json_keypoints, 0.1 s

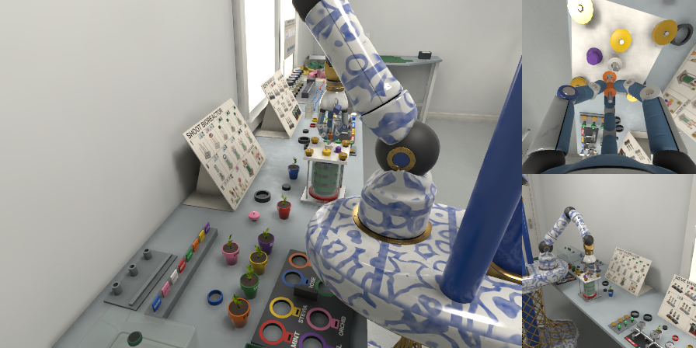R 292 -345 220, 1 0 -100, 99 -16 1, 12, tips 0 -13 146, 13 9 146, -11 8 146. Base. Camera 60 607 602, 40 -78 -48, -89 -45 -2
{"arm": {"points": [291.4, -345.0, 339.9, 276.5, -342.8, 219.8, 308.2, -347.8, 220.0], "thumb": [0.0, -13.0, 145.9], "index": [12.8, 9.2, 145.9], "middle": [-10.9, 7.8, 145.9]}, "base": [0.0, 0.0, 0.000]}

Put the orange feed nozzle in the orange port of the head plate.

{"arm": {"points": [291.4, -345.0, 337.2, 282.4, -343.7, 217.1, 302.1, -346.9, 217.3], "thumb": [0.0, -1.0, 139.8], "index": [-2.9, -1.5, 136.0], "middle": [2.9, 0.6, 138.2]}}
